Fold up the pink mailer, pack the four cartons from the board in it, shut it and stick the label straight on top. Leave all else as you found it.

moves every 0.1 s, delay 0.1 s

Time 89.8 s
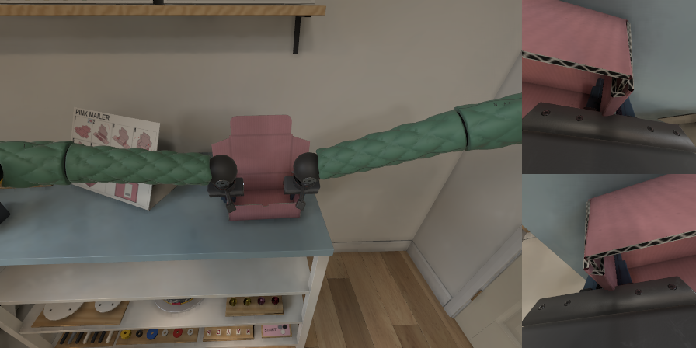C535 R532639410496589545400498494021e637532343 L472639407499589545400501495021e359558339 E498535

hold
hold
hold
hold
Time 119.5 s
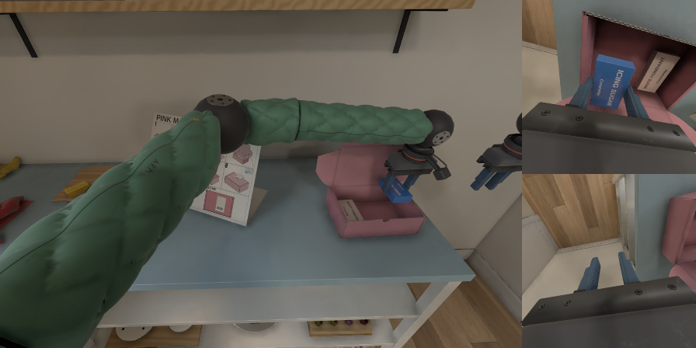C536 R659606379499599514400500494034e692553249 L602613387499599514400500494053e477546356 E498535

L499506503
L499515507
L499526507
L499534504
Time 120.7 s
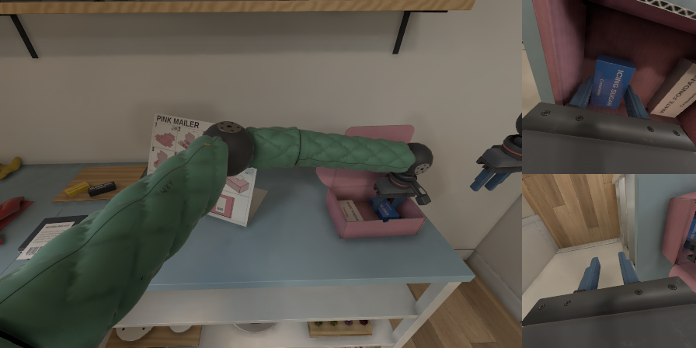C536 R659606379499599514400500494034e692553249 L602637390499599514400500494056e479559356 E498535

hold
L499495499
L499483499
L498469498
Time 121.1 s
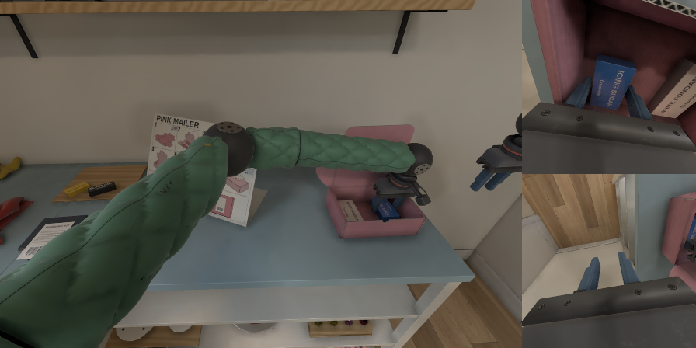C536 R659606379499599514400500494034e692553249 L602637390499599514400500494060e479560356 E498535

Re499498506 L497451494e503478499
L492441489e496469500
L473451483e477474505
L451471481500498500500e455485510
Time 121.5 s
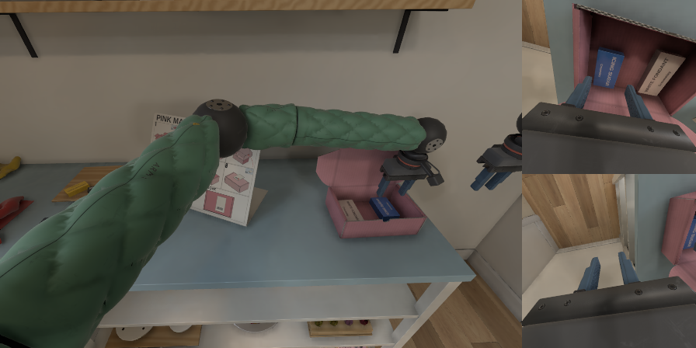C536 R659605379499599514400500494034e692552249 L599615387499599514400500494060e476548357 E498535

L436486481e443494512
L432496480499498500500e441499510
L431502479499498500500e439500506
L433503479499498500500e441503503
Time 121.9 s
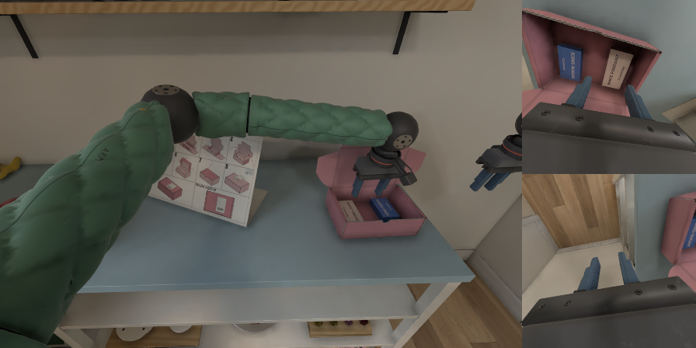C536 R659606379499599514400500493034e693553249 L574611378500599515400501491060e451542362 E498535

L432502480499497500500e440504500
L432500480e441502497
L431502479499498501500e441502494
L430501479500497500500e440502490
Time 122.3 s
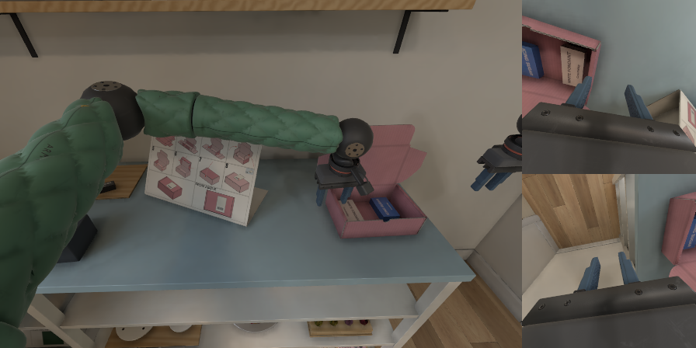C536 R659606379499599514400500494034e693553249 L546612370500599514401502488060e423541361 E498535

L431502480e439501486
L432502480499498500500e440503483
L431501480499498501500e438504480
L430502482499497501500e437504476
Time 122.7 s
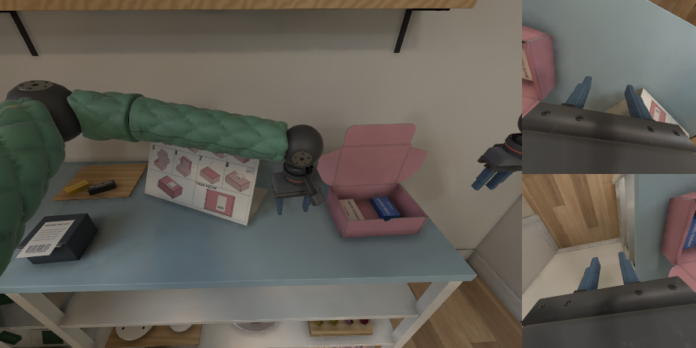C536 R660605379499599514400500494034e693553249 L521611363500599515401502485060e396539355 E498535

L430502489499497500500e438506471
L429501497499497500500e437507466
L430501509499496500500e439505463
L433501518500495500500e444506462
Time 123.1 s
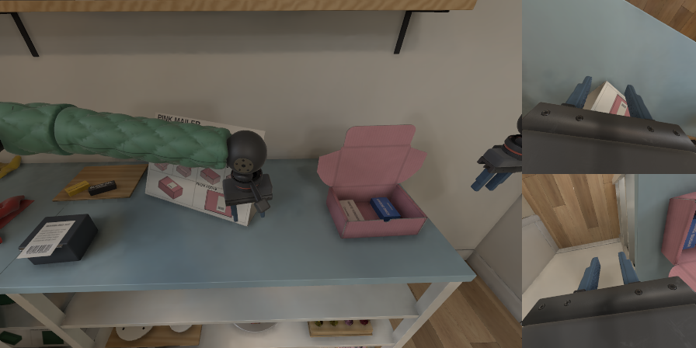C536 R660606379499599514400500494034e694553249 L488613359500599514402502481060e367541342 E498535

L433500523500495500500e450506461
L434499524500495500500e455507461
L434498525500495499500e459506460
L435499524500495499500e463506461
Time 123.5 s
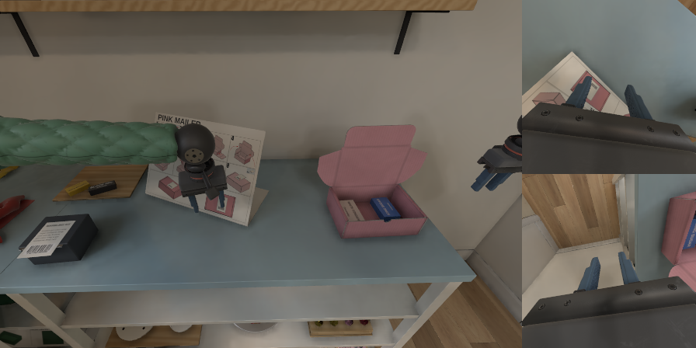C536 R660606379499599514400500494034e694553249 L460613370499599514404503474060e344543324 E498535

L434499524500495500500e468505463
L433499524500494500500e471506464
L435500524500495500500e476507468
L435499524501495500500e480505470
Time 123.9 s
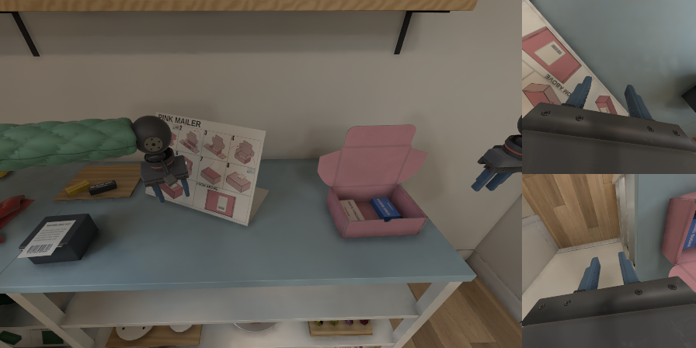C536 R661606379499599514400500494034e694553249 L433613380500599514406504466060e329545306 E498535

L435499524501495500500e483504473
L436498524500495500500e485506476
L436498524500495500500e488505480
L434500524500495500540e491506484
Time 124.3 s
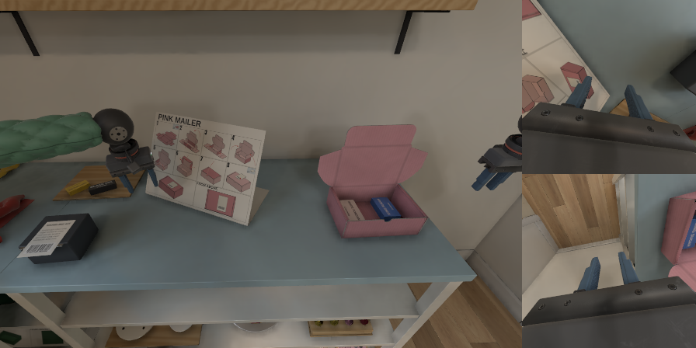C536 R661605380499599514400500494034e694553249 L405612391499599514409505460060e320546293 E498535

L435501525501495500540e495503490
L435504527501495500540e497502494
L436507530500494501529
L439510531499493503500
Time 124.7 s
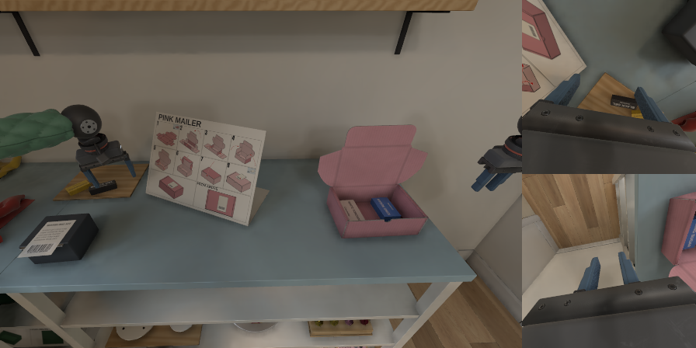C536 R661606380499599514400500494034e695553249 L378614403499599514412506453100e316548285 E498535

L439513533499493504500
L446512531500494504500e510502520
L465507520500496503500
L489500506
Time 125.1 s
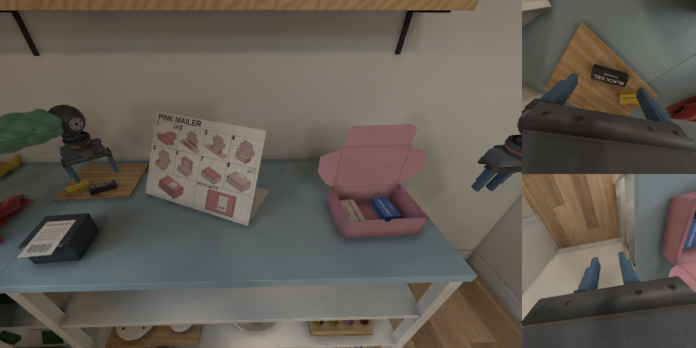C536 R661605379499599514400500494034e695553249 L354619416493599511417501445105e318549289 E498535

L500498499
hold
hold
hold
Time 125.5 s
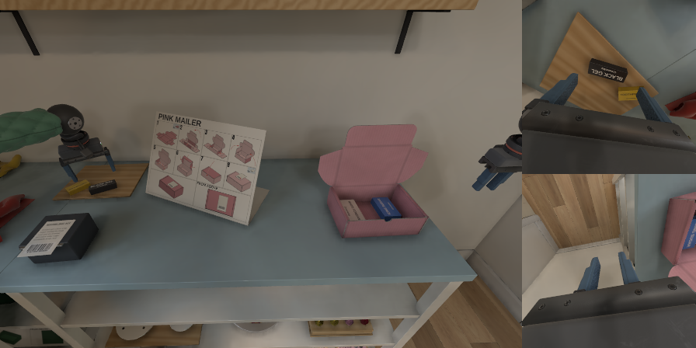C536 R661605379499599514400500494034e695553249 L353619417492599512417500445105e319549290 E498535

hold
L500500499
hold
hold
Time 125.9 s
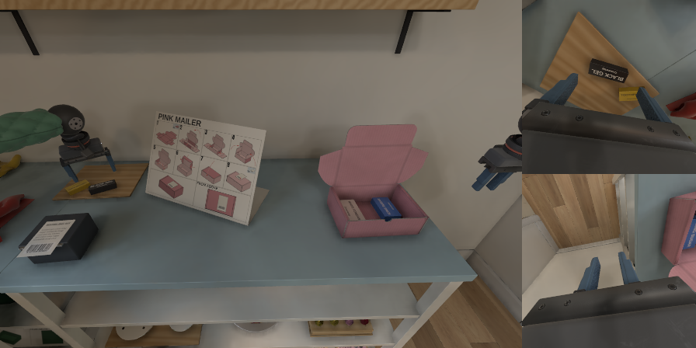C536 R661605379499599514400500494034e695553249 L353620417492599511417500445105e319549290 E498535

hold
L500512501500505500500
L500526503500509500500
L499532502500507500500
L499529500
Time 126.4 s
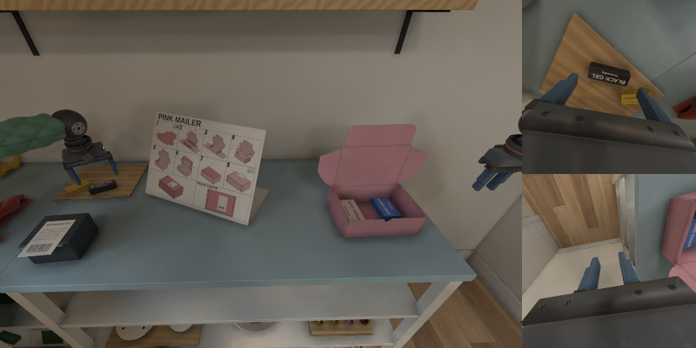C536 R661605379499599514400500494034e695553249 L353625418493599512413500450105e319551291 E498535

L499522499
L499513499501500500460
L500505499501500500460
L500501499500500500460
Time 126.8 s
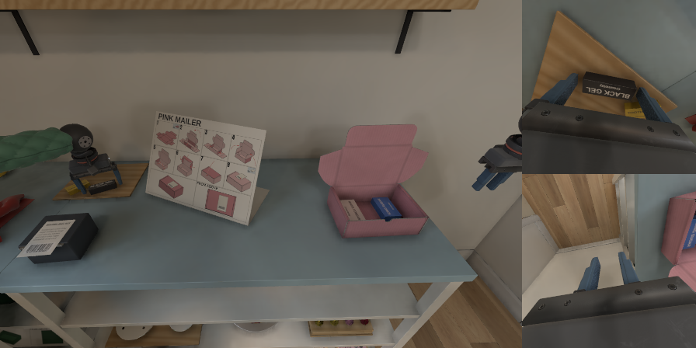C536 R661605379499599514400500494034e695553249 L353635418493599512412500452105e320555292 E498535

L499499499500500500460
L499499499500500500490
L499499499500500500490
L500498499500500500490
L500492499e503497505
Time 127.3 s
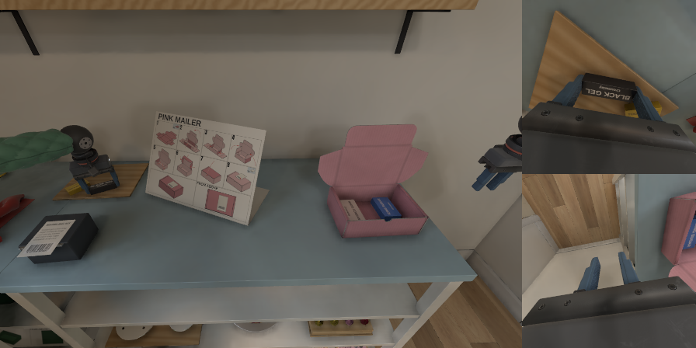C536 R661605379499599514400500494034e695553249 L353636418493599512412500452084e320555292 E498535

L500481499e502493503
L502459497e501486501
L508443494e500485499
L526449482500502499500e498488495
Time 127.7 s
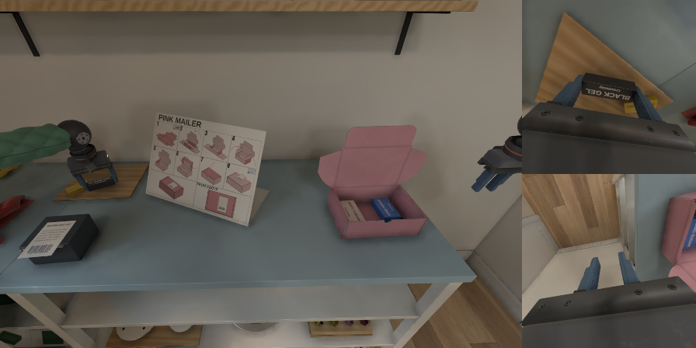C536 R661606379499599514400500494034e695553249 L354628417493599513412500452084e319552291 E498535

L546469471500505497500e497491493
L557484466501506497500
L560491465500506497500
L564496466500505497500
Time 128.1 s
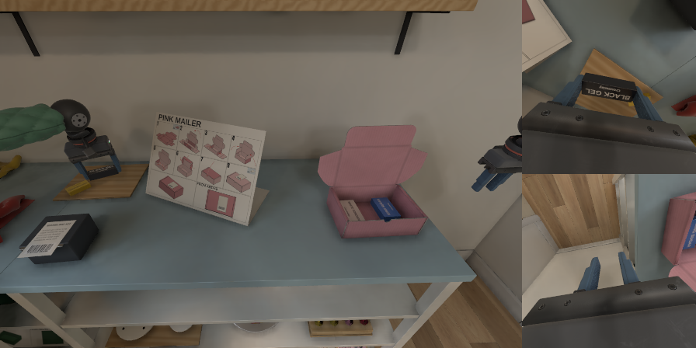C536 R661606379499599514400500494034e695553249 L370612408496599514410503457084e317548286 E498535

L565498469500505498500e506497512
L565499471499505500500e510495520
L568499472499505500500e515496528
L567500473499504500500e516497530
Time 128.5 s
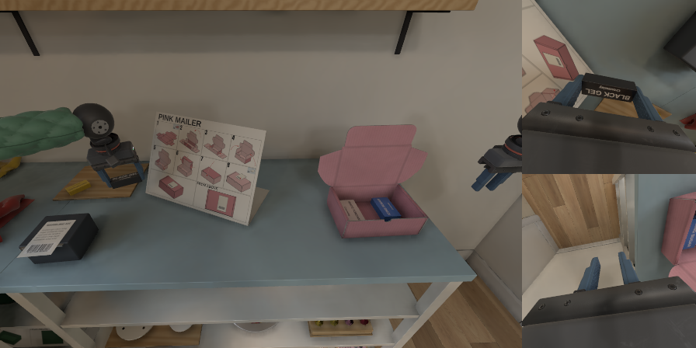C536 R661605380499599514400500494034e695553250 L397611395499599515407504464084e318546289 E498535

L565500473500504500500e519496532
L566500473500504500500e521496535
L566499473500504500500e527497540
L565498474500504500500e529495541
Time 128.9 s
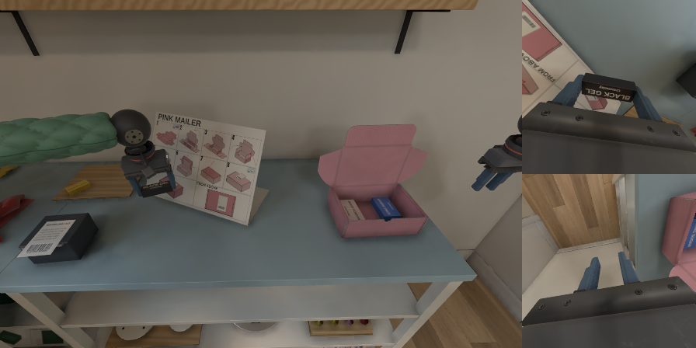C536 R661606379499599514400500494034e694553249 L425611384499599514405503469084e325544300 E498535

L566500473499505500500e534497544
L566499473499505500500e537497545
L564499473500504500500e542496545
L565499473500504500500e547495546
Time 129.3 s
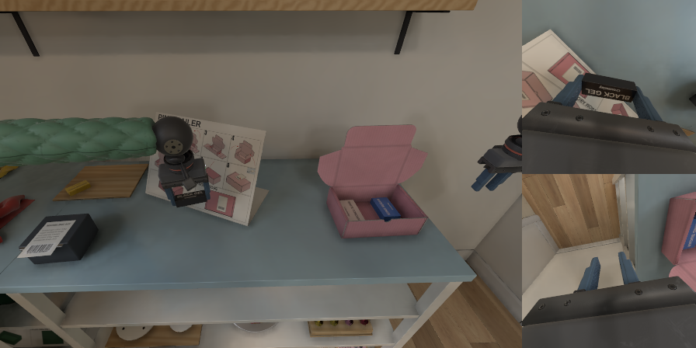C536 R661606379499599514400500494034e694553249 L450611374499599514403502475084e338542318 E498535

L564499474500504500500e550497545
L565499475500504500500e556499545
L566499478500504500500e561499544
L567499485500504500500e564499541
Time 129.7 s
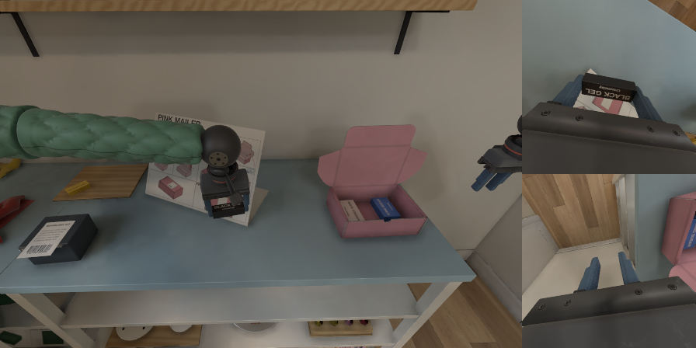C536 R660606379499599514400500494034e694553249 L481611362498599514402501481084e358540336 E498535

L568499492500503500500e568500538
L568500500500503499500e570502533
L568499506500502499500
L569499508500502500500
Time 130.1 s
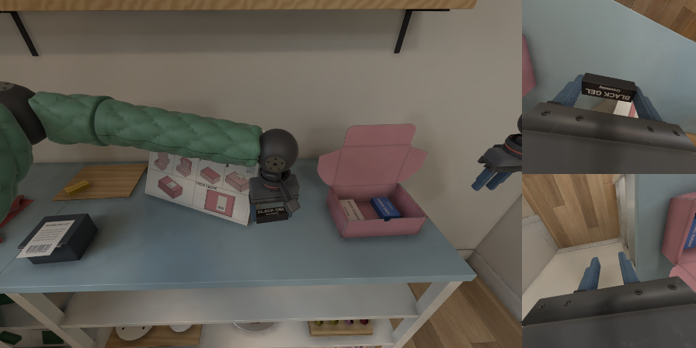C536 R660605379499599514400500494034e693553249 L510611358498599514401500486084e386538352 E498535

L569499509501502500500e573507521
L569500510501502499500e572505516
L567500510501502499500e570505511
L566500509500502499500e570507507
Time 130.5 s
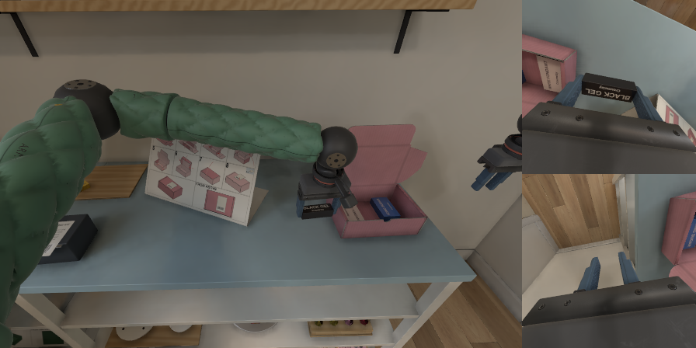C536 R660606379499599514400500494034e693553249 L541612362498599514401500488084e416540360 E498535

L568500509500502500500
L568499511501502500500
L567499511501502499500e569511497
L567499510501502499500e572508492
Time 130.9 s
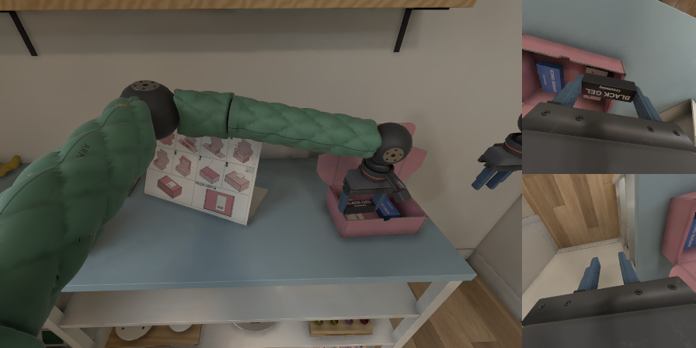C536 R659605379499599514400500494034e693553249 L570612366498599513400499491084e445541362 E498535

L563499509501502499500
L539500506
L512497503
hold
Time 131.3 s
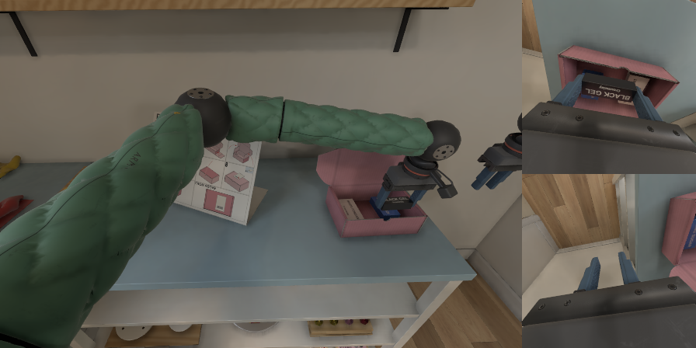C536 R659605379499599514400500494034e692553249 L594613370498599513400499494084e468543359 E498535

hold
hold
hold
hold
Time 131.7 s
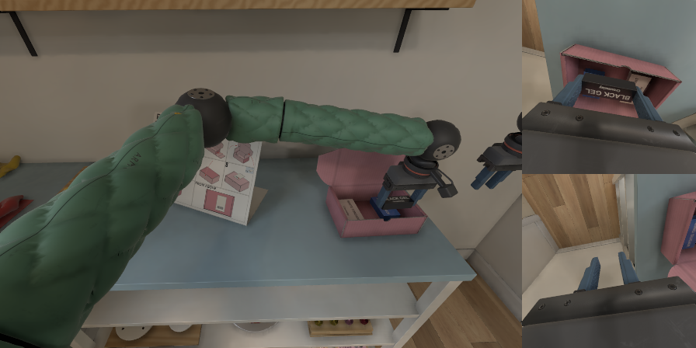C536 R659605379499599514400500493034e693553249 L595613370500599514400500494084e469543359 E498535

L499498499
hold
hold
hold
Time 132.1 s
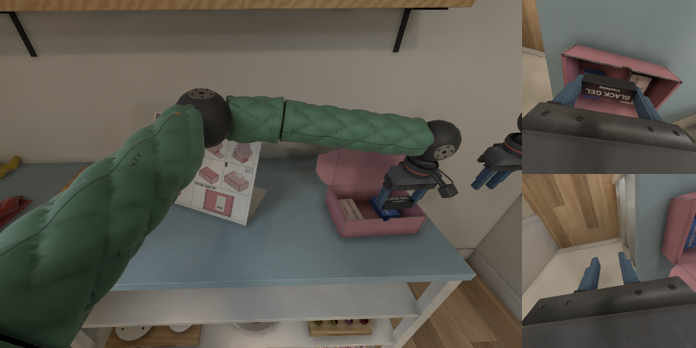C536 R659605379499599514400500494034e692553249 L594613370499599514400500494084e468543359 E498535

hold
L499507503
L499517507
L499528507
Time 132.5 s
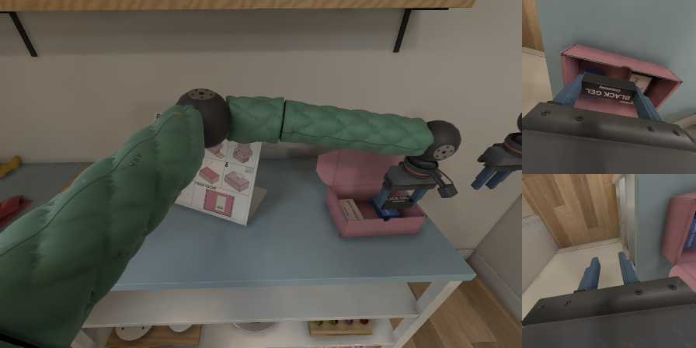C536 R659605379499599514400500494034e692553249 L594614371499599514400500494084e469544359 E498535

L499535504e509523499
L499536501e510523499
Re499497506 L499531500e510520498
L499523498
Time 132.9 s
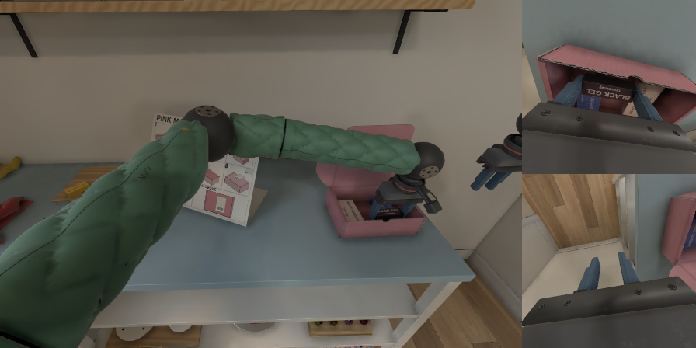C536 R659606379499599514400500494034e692553249 L594630373499599514400500494084e470553359 E498535

L499514499
L499506499
L499504499500500500510
L499500499500500500507
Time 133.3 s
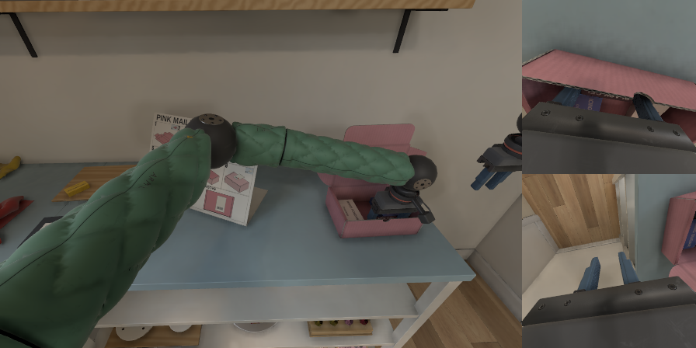C536 R659605379499599514400500494034e692553249 L594637373499599514400500494084e470557359 E498535

L499499499
hold
L499496499
L499484499
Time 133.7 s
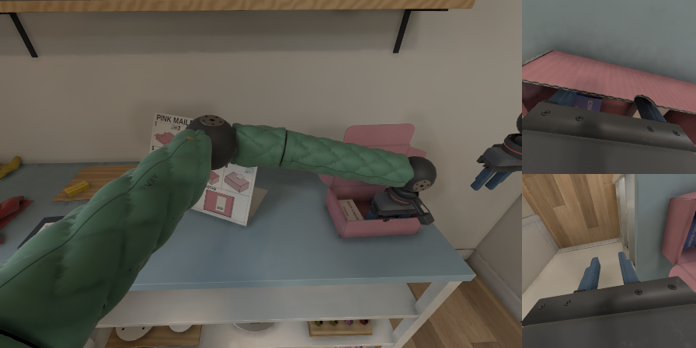C536 R659606379499599514400500494034e692553249 L594637373499599514400500494091e470557359 E498535

L499469498
L497452494e503477499
L492441490
L472450487500501500500
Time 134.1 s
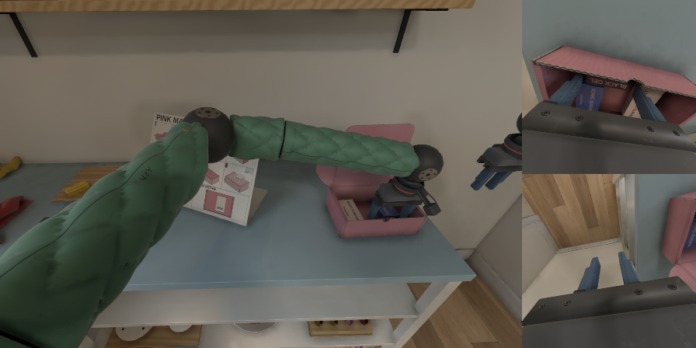C536 R659605379499599514400500494034e692553249 L594626372499599514400500494091e469550359 E498535

L450470487500503500500e457484507
L434486489500503501500
L431496490500503501500
L429501489499503501500e438503503
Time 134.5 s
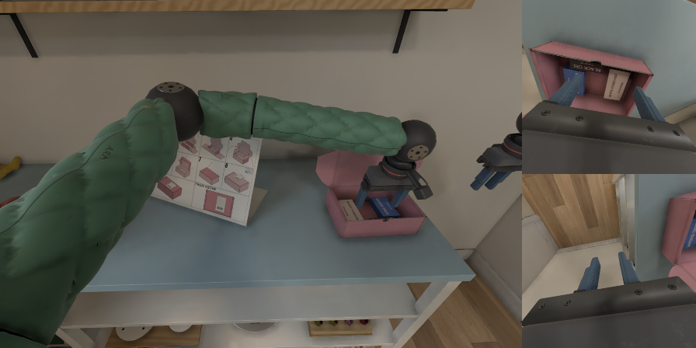C536 R659605379499599514400500493034e692553249 L576611368500599515400500497091e450541362 E498535

L430501489499503501500e439499499
L430501489499503501500e438500496
L431501488499503501500e439502493
L429501489500503501500e436501489
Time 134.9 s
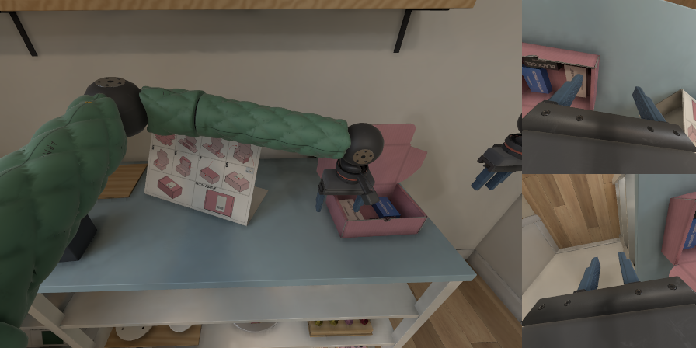C536 R659605379499599514400500494034e693553249 L551611364500599515400500501091e423539361 E498535

L429501489500503501500e437504486
L428501489499503501500e436505482
L429501489499503501500e436503478
L430502493499503501500e436503473
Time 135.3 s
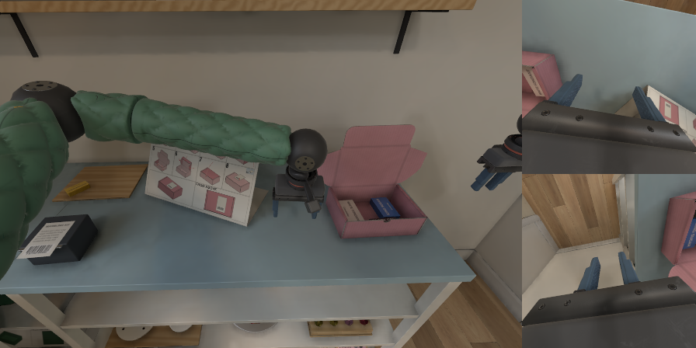C536 R660606379499599514400500494034e693553249 L518612359500599515400499506091e393539355 E498535

L430501498500503501500e435503468
L430500507500504502500e440506466
L432499515499506502500e443506464
L434500521499507501500e447505462
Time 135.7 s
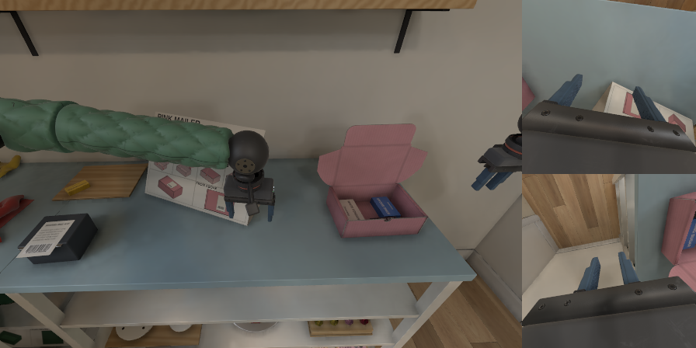C536 R660605379499599514400500494034e694553249 L489612359500599515401498512091e365539341 E498535

L435500523500506501500e454504462
L436499524500506502500e459504463
L435499524500506502500e461505462
L436499524500506501500e464506462
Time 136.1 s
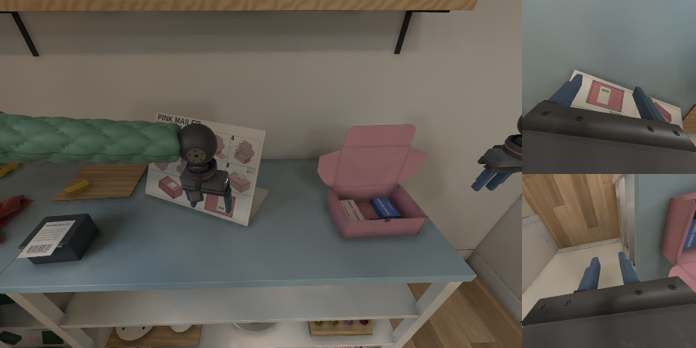C536 R660605379499599514400500494034e694553249 L462613369499599514402496521091e343541323 E498535

L435499524500507501500e469507464
L434499524500507501500e472507465
L434499524501506501500e476505467
L435499524501506502500e481506472
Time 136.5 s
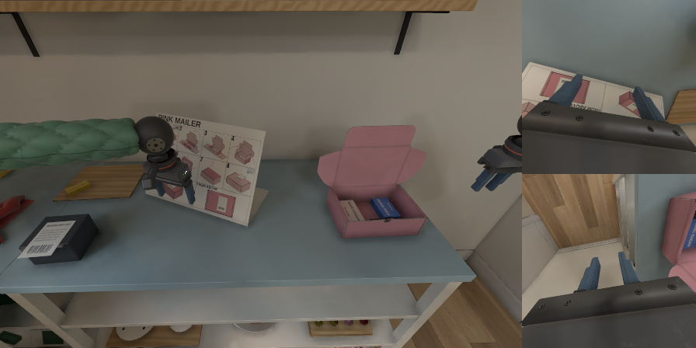C536 R660606379499599514400500494034e694553249 L438613379500599514405496530091e328544305 E498535

L436499523500506502500e486505477
L435499524500506501500e488505479
L434499525500507501500e488505479
L435498524501507501500e492505485
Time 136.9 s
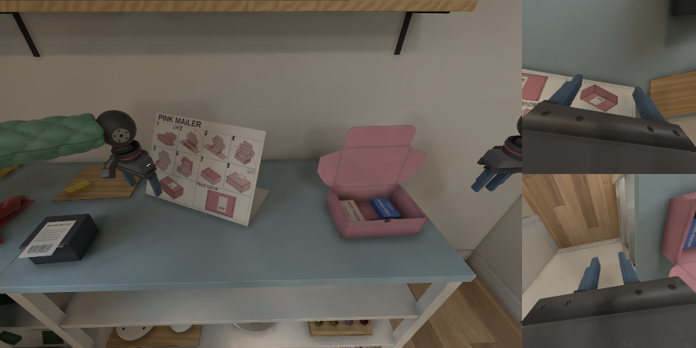C536 R661606379499599514400500494034e694553249 L407613391499599513408494540091e320546292 E498535

L436500523501506501466e493504487
L436501523500506500500e496503492
L435504522500505500500e497505494
L436505522500505499500e499507499
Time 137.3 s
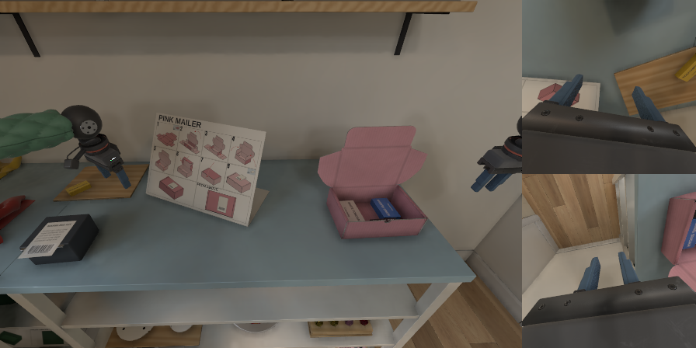C536 R661606380499599514400500494034e695553249 L379614401501599513413494549079e316547284 E498535

L435507522500505498500e500507501
L435509521500505497500e502506505
L436508521500505498500e505504512
L436507521499505498500
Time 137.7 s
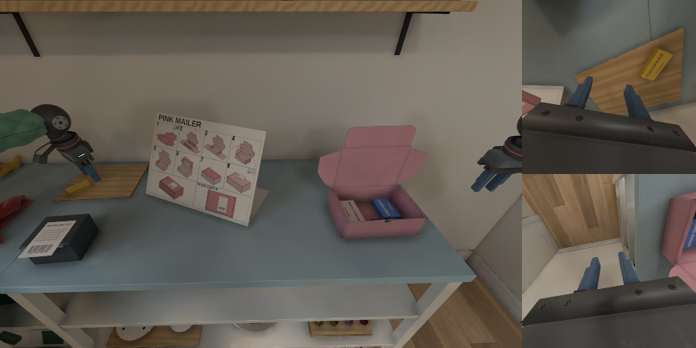C536 R661606380499599514400500494034e695553249 L352617411505599512417497556057e315550282 E498535

L440507520500505498500
L462505512500503499500
L487500504
hold
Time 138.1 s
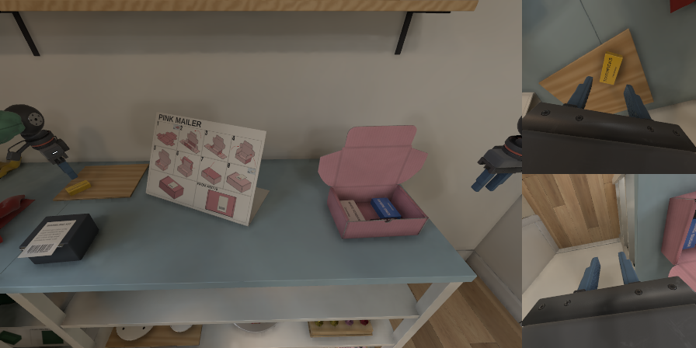C536 R661606379499599514400500494034e695553249 L329620419509599511421501561057e317552286 E498535

hold
hold
hold
hold
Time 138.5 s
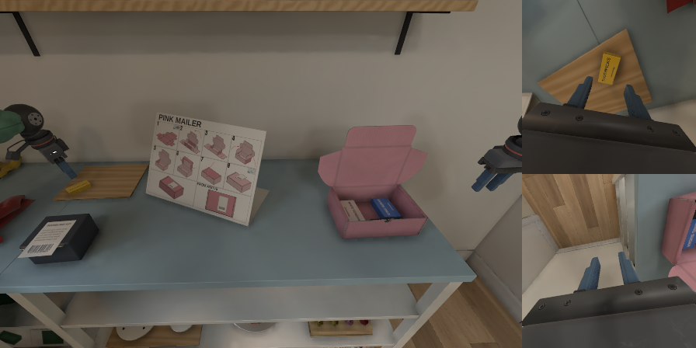C536 R661606379499599514400500494034e695553249 L329620419508599511421500561057e317552287 E498535

hold
hold
hold
L502513498
L502527497500501500500
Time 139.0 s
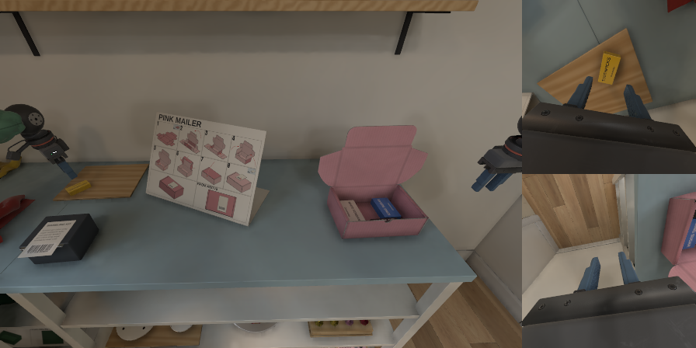C536 R661606379499599514400500494034e695553249 L329620419508599511421500561057e317552286 E498535

L501533498e505510509
L500529499e505508510
L500520499e504506509
L500514498500500500460
